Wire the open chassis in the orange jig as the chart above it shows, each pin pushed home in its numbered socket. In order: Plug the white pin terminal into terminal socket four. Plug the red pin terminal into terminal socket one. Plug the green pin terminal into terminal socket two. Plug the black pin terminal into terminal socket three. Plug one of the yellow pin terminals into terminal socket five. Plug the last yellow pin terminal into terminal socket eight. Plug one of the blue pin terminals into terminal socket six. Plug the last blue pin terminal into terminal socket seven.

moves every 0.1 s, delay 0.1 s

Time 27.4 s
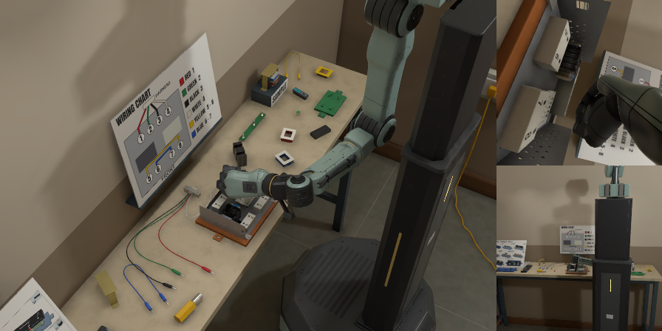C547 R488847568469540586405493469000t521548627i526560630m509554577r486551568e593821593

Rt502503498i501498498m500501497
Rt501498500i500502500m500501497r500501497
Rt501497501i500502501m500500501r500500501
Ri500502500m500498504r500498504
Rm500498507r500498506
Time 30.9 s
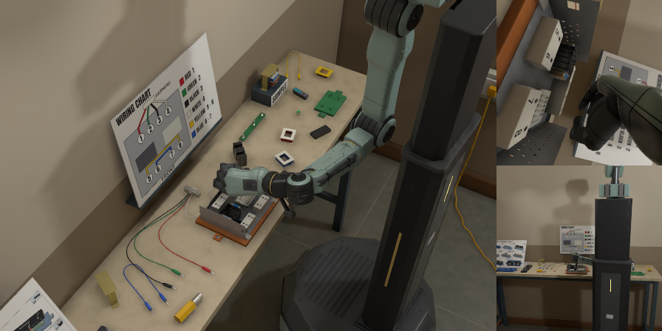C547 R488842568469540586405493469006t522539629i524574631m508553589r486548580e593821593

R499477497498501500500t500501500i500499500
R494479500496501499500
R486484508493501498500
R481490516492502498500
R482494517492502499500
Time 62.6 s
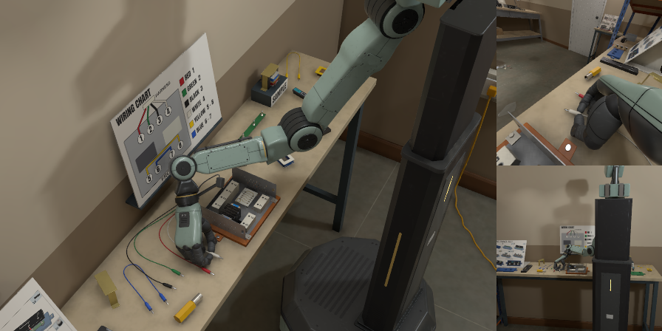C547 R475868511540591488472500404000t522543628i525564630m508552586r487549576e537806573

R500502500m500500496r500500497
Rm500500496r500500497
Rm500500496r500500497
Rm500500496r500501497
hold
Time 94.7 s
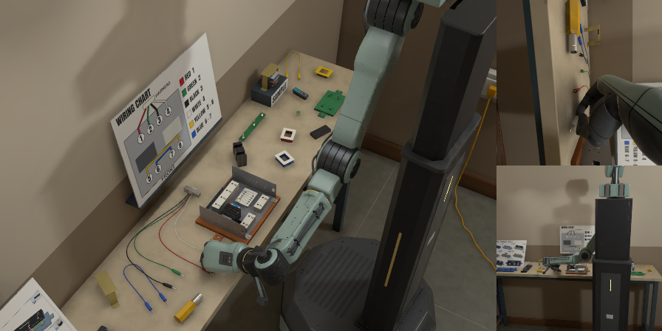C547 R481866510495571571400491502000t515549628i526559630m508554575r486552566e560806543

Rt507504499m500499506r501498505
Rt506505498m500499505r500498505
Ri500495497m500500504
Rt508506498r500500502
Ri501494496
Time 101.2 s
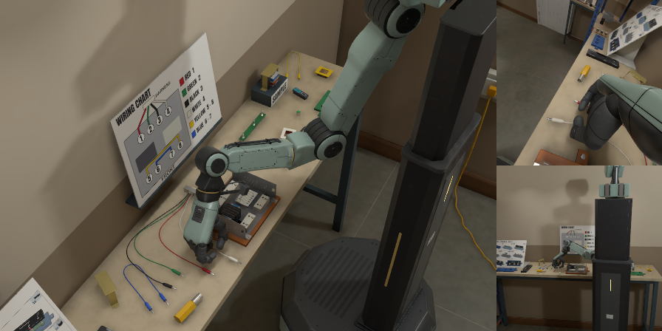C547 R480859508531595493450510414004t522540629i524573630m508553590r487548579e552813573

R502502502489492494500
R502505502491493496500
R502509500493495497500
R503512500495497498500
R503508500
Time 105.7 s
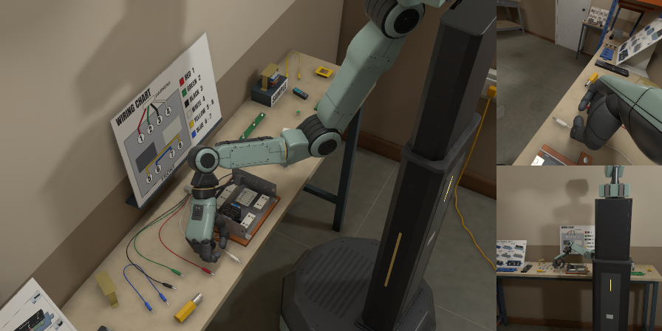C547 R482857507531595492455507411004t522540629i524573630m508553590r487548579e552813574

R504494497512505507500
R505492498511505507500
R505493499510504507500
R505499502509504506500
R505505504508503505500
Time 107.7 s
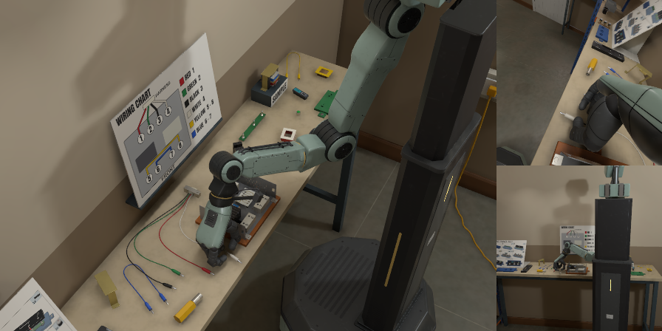C547 R488863509529596502440520423008t522537629i524576630m508553590r487548579e561816574

R503508501497503496500
R501507502
R500506502
R500505502
hold
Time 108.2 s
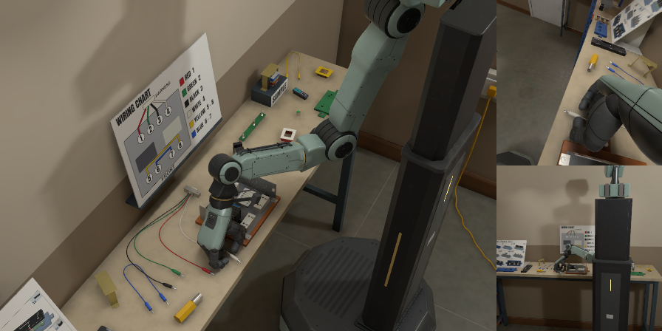C547 R489867510533595499439520424008t522537629i524576630m508553590r487548579e561817575

hold
hold
Rt500505500i500497500
Rt500506500i501495500
hold
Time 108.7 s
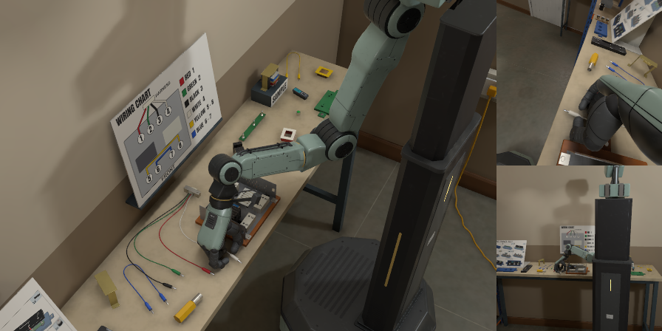C547 R489867510532595499438520424004t522540629i524574631m508553590r487548579e561817575

Ri501495500
Rt500502500i500495500
Rt500502500i500495500
Rt500503500i500495500
Rt500504500i501495500
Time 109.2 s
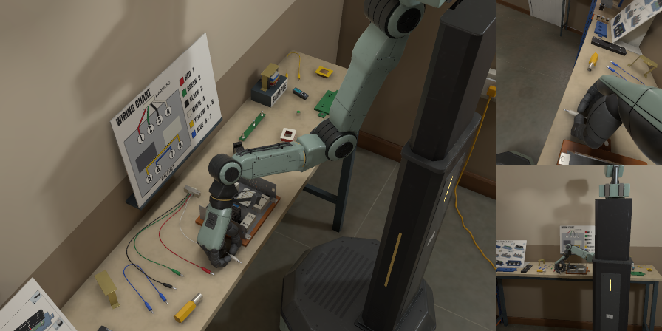C547 R489867510532595499438520424000t522544629i525566631m508553589r487548579e561817575

Rt500504500
Rt500501498i500498498
Rt501504497i501496497m500500497r500500498
Rt501506496i501494496m500500496r500500496
hold
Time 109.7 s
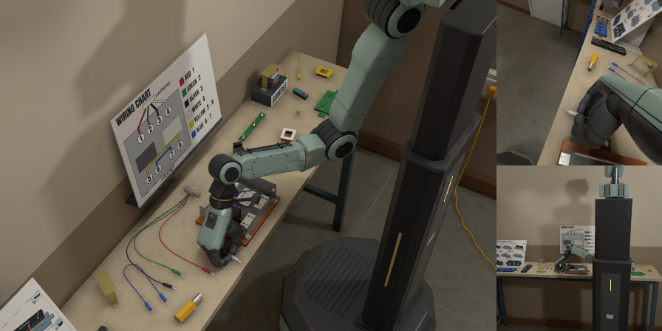C547 R489867510532595499438520424000t522544629i525566631m508553587r487548578e561817575

Rm500500496r500500496
Rm500500496r500500497
Rm500500496r500500497
Rm500500496r500501497
hold
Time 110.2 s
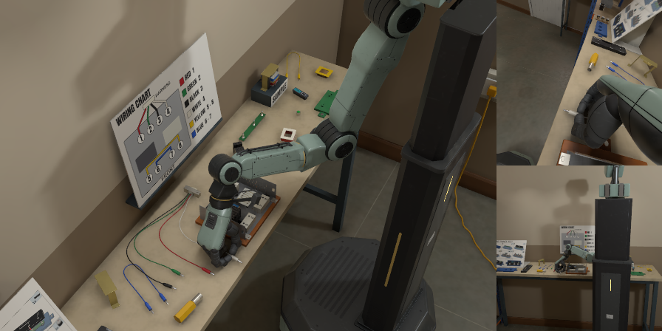C547 R489867510532595499438520424000t522544629i525565631m508553581r487549572e561817575

Rm500500496r500501497
R500497500
R500491500m500501497r500501497
R499483500501500501500
R498476499502500502500
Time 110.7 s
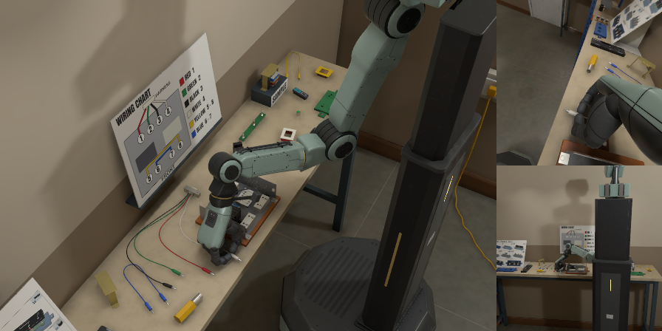C547 R488861510531595500438520424000t522544629i525565631m508554576r487550568e561817575

R496474498505501504500t501507496m500500499r500502499
R493475498509502507500
R491477499511503510500
R490477500511504512500
R491477501511505513500
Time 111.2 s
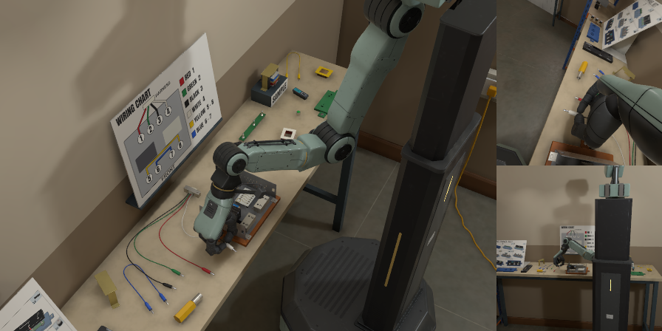C547 R483848510515598515430521432000t522544629i525566631m508554576r487552567e560815570

R492477503511505513500
R494476507511505513500
R496476510511505514500
R498477516511505513500
R501479522512505513500
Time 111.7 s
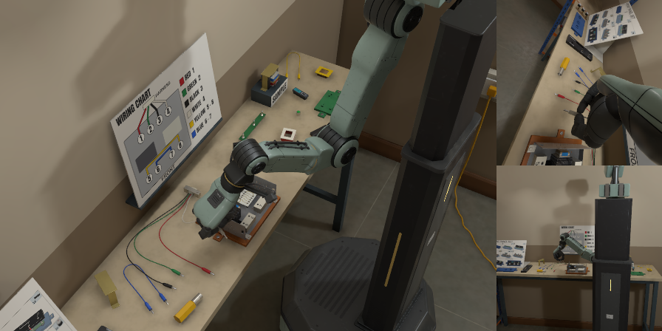C547 R480836515495595532420516442000t522544629i525566631m508554576r487552567e563816567

R503482527513505513500
R505485532513505512500
R507489537514505510500
R508493540514506510500
R507497540514506510500
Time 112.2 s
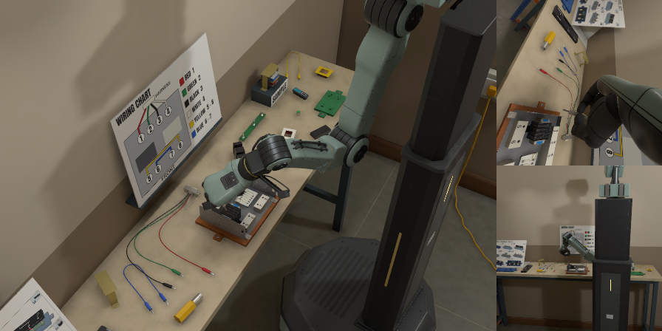C547 R482828535480581555412509454000t522544629i525566631m508554576r487552567e572819572

R507500540515507510500
R507502539515507510500
R506503537514506510500
R505504534514505510500
R506505531514504510500
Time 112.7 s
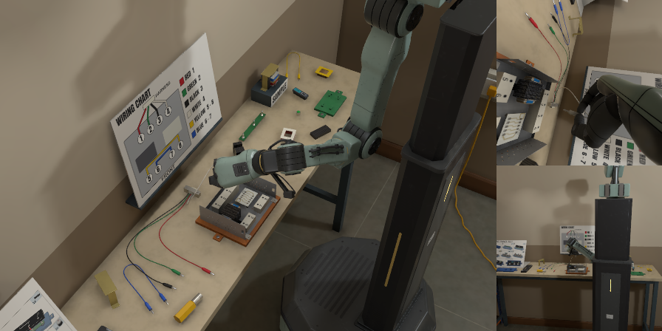C547 R486827558474558577406501467000t522544629i525566631m508554576r487552567e583821583

R506506526513503510500
R504508521511502509500
R503512515508501507500
R502515510506500504500
R501513505504500502500
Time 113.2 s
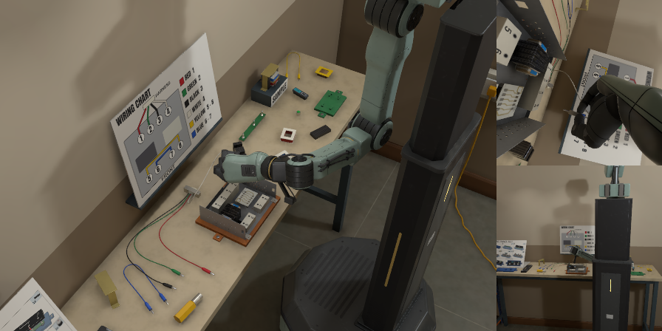C547 R488832567470541586405494469000t522544629i525566631m508554576r487552567e591822591

R501506502
hold
R500500500
hold
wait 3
R500508500501499500500
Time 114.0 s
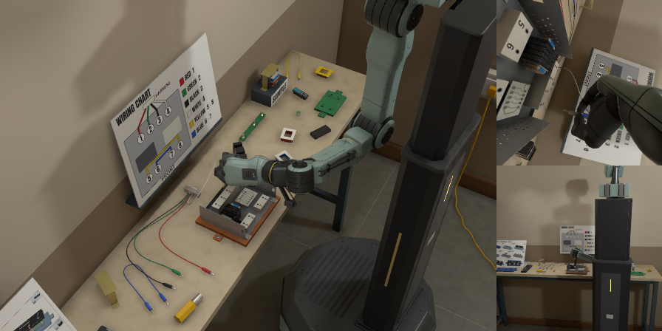C547 R488833568470540586405494469000t522544629i525566631m508554576r487552567e592822591

R500516499502499500500
R501519499503499499500
R500518499
R500515500
R500511500
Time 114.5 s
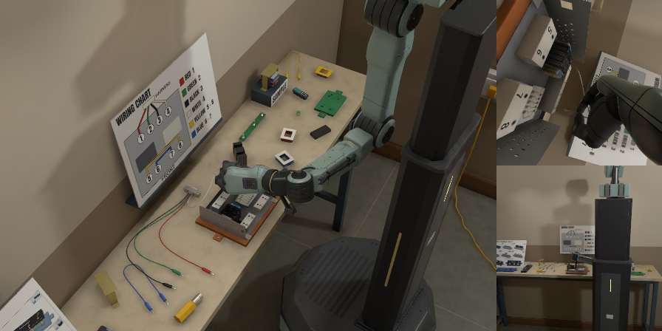C547 R488843567469537587405496468000t522544629i525566631m508554576r487552567e592821592

R500508500
R500506500
R500505500
R500505500
hold
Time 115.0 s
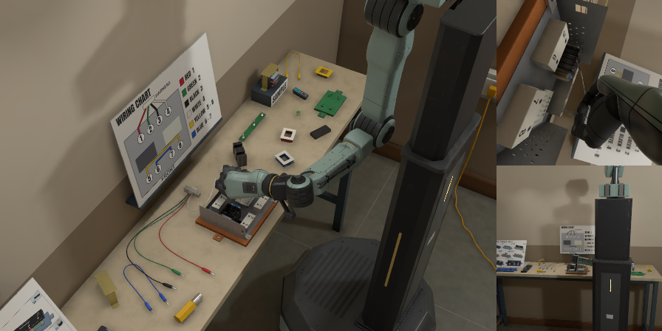C547 R488846567469537587405496468000t522545629i525566631m508554576r487552567e592821592

hold
hold
hold
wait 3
R501502501t502509496i502491495
R501503501t502510495i502490494
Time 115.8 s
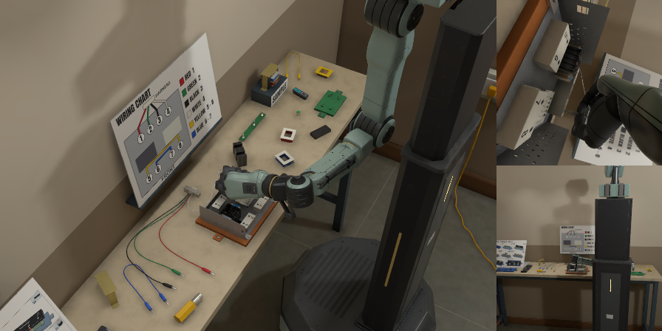C547 R488846568469538587405496468000t522545629i525566631m508554576r487552567e592821592

R500505501
R500505501
R500504500
R500503500t503510495
hold
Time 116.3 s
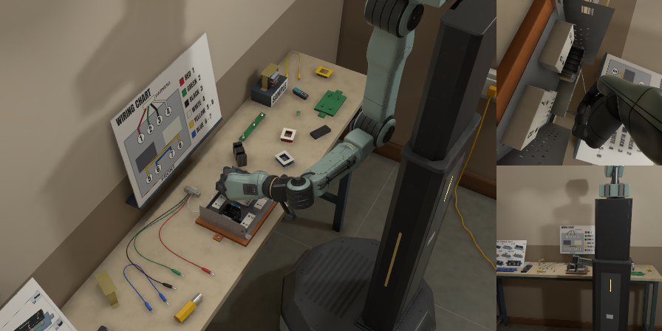C547 R488847568469538587405496468000t521545629i525566631m508554576r487552567e592821592

hold
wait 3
R500501500t502505498i501495497
R500500500t499500500i500499500
Rt500499500i500501500
R500499500
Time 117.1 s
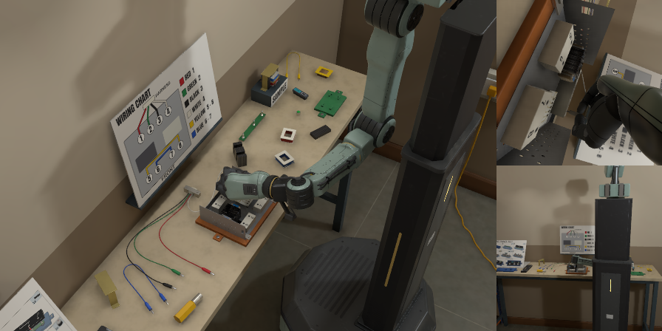C547 R488847568469538587405496468000t521544629i525566631m508554576r487552567e592822592

R500498501t500498500i500502500
R500498501499500501500t500498500i500502500
R499496502t500497500i499505500m500499506r500498505
R499494502499500501500t501499500m500498509r500498506
R500494502498501500500m500499510r500499506
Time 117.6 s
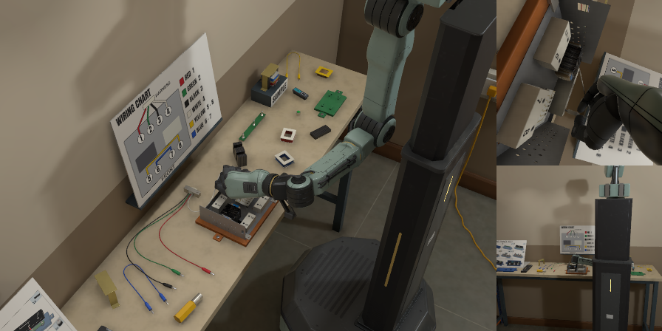C547 R488845568468538587406494468001t521541629i524571631m508552581r487550571e593821593

R500495502498501500500r500499506
Ri500499499m500501505r500499506
Rr500498505
hold
Rm500500501
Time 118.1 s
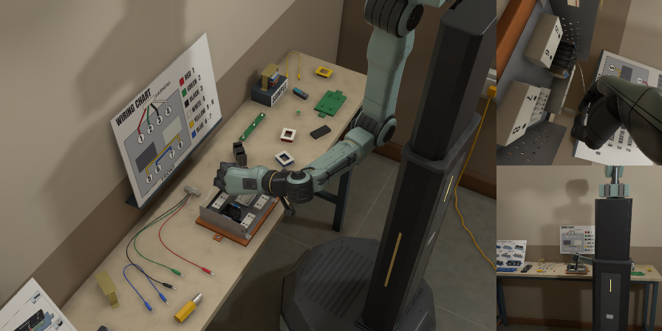C547 R488844569469540586405494469001t522542629i524571630m508553589r487548579e593821593

Rt500502499i500499500m500500501
Rt501505499i501495500
hold
Rt500504500i500495500
Rt500503500i500495500
Rt500503500
Rt500504500i501495499
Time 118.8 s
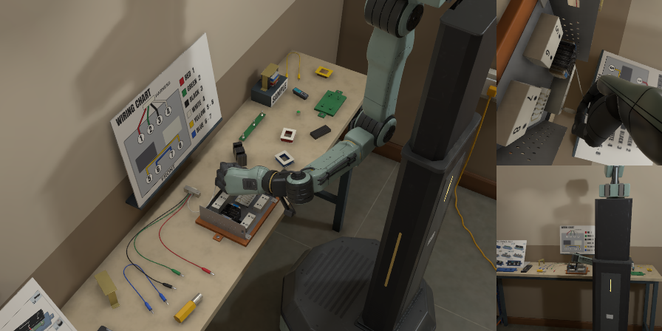C547 R488844569469540586405494469000t522547629i525565631m508553589r487548579e593821593

Rt500504500i501495499
Rt500505499i501498499
Rt500505497i501494497m500500499r500500499
Rt501511493i502489493m500500496r500500497
R500500500t502516490i503484490r500500496
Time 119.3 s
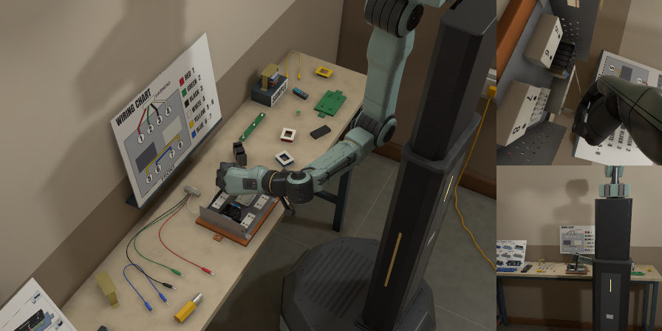C547 R488844569469540586405494469000t523548630i525563631m508553589r487548579e593821593

Rm500500496
R500502500t501512493i502488493m500500496r500500497
R500504500t501509495i502492495m500500496r500500497
R500506500t501505497i501495497m500500496r500500497
R500507500t501504498i500496498m500500496r500501497
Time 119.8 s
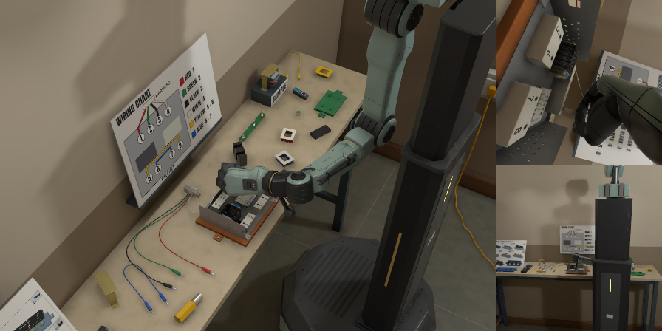C547 R488845569469540586405494469000t522549629i527562631m508553582r487548573e593821593

R500508501m500500499r500502499
R500509501m500500501
R501510501m500500503r500500502
R500509501m500500503
R500510501t503506497i501494497
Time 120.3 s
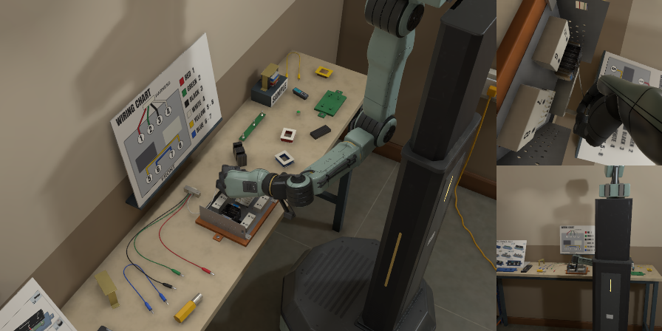C547 R488847568469540586405493469000t519548629i525563631m508553582r487550573e593821593

R500510502
R500509502t506507497i502493496
hold
Rt507508497i502491495m500500499r500500499
hold
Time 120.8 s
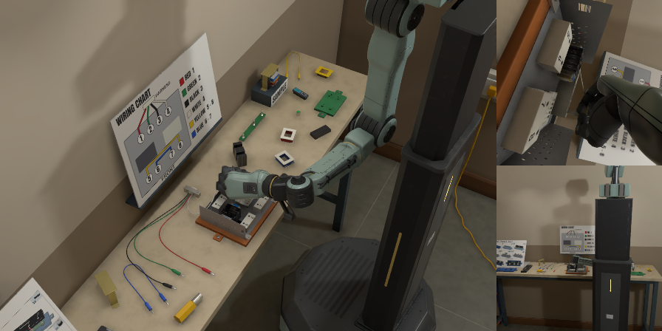C547 R488848568468540586405493469000t516549628i526564631m508553583r487549573e593821593

Rm500500498r500501499
R500504501t506505498i500493496m500500501r500500501
R500501501500500500500t505498500i499501498m500500504r500499504
R500500501t504492501i499508499m500500507r500499506
R500500500t504491501i498510500m500500506r500499506
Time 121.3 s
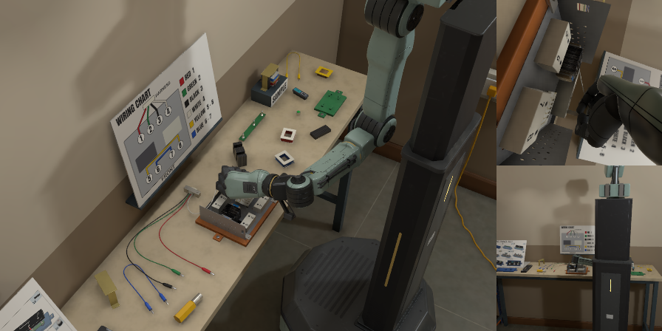C547 R488848568468541586405493469000t518546628i526565630m508553586r487549576e593822593

R501496500t505492501
R501489499i499503500
R501482497t501499500
R501477494499499499500t500501500
R499478488496499497500
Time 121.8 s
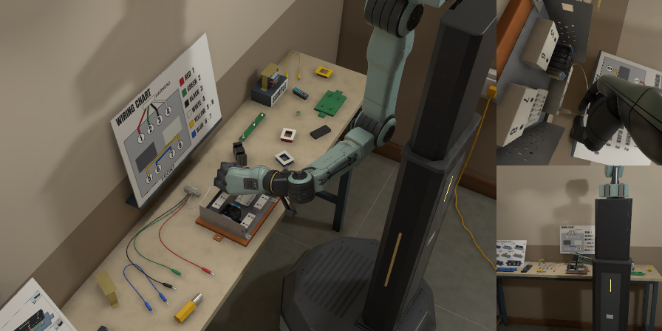C547 R488840567468541585406493468005t522539629i524573631m508553589r487548580e593821593

R495482482493499494500
R492487477490498491500
R490491476488496489500
R488493475487495489500
R488493474487494490500
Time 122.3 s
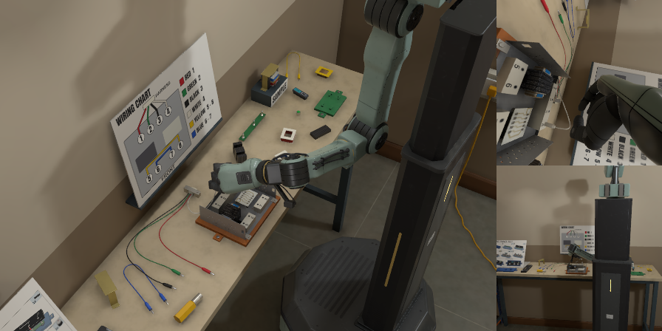C547 R484835554472562574407502463004t522540629i524573631m508553589r487548580e584821584

R488493474487493490500
R488494474486493490500
R487496474486493491500
R487497474486492491500
R488499476486492490500
